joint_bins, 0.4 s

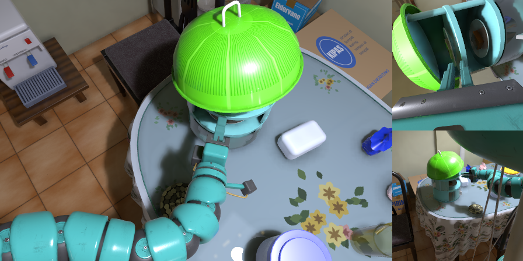R joints 58 -3 -35 19 5 -27 -12, 715 -77 250, 74 63 -25, -19 -16 -97, 14. Torso joints 832. Camera 503 -250 833, 25 31 -92, 80 -60 1

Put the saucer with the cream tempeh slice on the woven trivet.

108 142 143 121 164 139 156 31 128
